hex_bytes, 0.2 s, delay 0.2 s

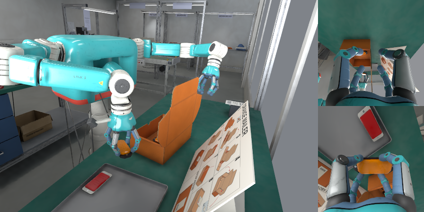R -101 357 518, 0 100 0, 27 0 96, 52, tips 0 -32 122, 33 0 122, 0 33 122, -34 0 122. L 241 267 879, -24 90 -36, 94 31 13, 50, tips 0 32 123, 32 0 123, 0 -32 123, -32 0 123. Base. Camera 475, 2 37 93, 100 -5 0

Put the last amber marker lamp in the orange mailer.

6C3A5E8047F27F1648B558008008008008008008008008008008008008008008008008008009A0800800800800800800800800800800800800800800800
